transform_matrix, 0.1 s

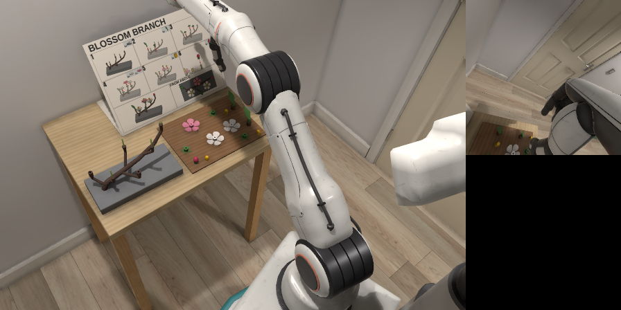R 587 -411 225, -15 5 -99, -62 -78 5, 35, tips 21 27 177, 22 105 178, 9 62 106, -14 57 94, -31 56 85. Base. Camera 54 381 997, 34 -52 -79, -80 -59 4
matrix: 0.771 -0.619 -0.149 0.587 -0.619 -0.784 0.054 -0.411 -0.150 0.051 -0.987 0.225; gripper: 0.035; thumb: 0.021 0.027 0.177; index: 0.022 0.105 0.178; middle: 0.009 0.062 0.106; ring: -0.014 0.057 0.094; little: -0.031 0.056 0.085
base: 0.000 0.000 0.000

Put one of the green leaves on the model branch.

matrix: 0.771 -0.619 -0.149 0.587 -0.619 -0.784 0.052 -0.411 -0.149 0.053 -0.987 0.226; thumb: 0.021 0.027 0.176; index: 0.021 0.105 0.178; middle: 0.009 0.062 0.105; little: -0.030 0.056 0.085
base: 0.009 -0.026 0.000
